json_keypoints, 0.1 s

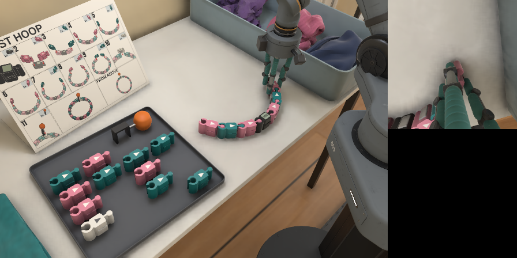R 191 -422 30, 0 0 -100, -40 -92 0, 37. Base. Camera 493 463 766, -4 -68 -73, -100 3 3
{"arm": {"points": [190.5, -422.1, 150.3, 202.0, -395.8, 30.3, 179.1, -448.3, 30.3]}, "base": [0.0, 0.0, 0.000]}

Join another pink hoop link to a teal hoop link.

{"arm": {"points": [190.6, -422.0, 150.3, 204.0, -391.1, 30.3, 177.1, -453.0, 30.3]}, "base": [-0.1, -0.2, 0.001]}
